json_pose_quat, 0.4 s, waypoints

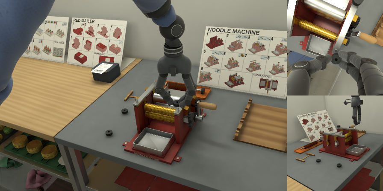R 327 -785 212, 0 0 -100, -24 -97 0, 17, tips 0 -20 176, 15 18 177, -15 20 177. Base. Camera -506 -666 760, 85 -1 -52, -7 -99 -11
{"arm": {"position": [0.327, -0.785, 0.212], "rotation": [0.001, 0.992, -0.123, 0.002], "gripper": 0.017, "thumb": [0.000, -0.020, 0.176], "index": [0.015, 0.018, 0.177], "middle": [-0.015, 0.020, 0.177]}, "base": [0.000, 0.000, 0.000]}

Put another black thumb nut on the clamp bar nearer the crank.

{"arm": {"position": [0.332, -0.786, 0.209], "rotation": [0.000, 0.996, -0.089, 0.002], "gripper": 0.002, "thumb": [0.000, -0.011, 0.172], "index": [0.015, 0.012, 0.175], "middle": [-0.015, 0.011, 0.174]}}
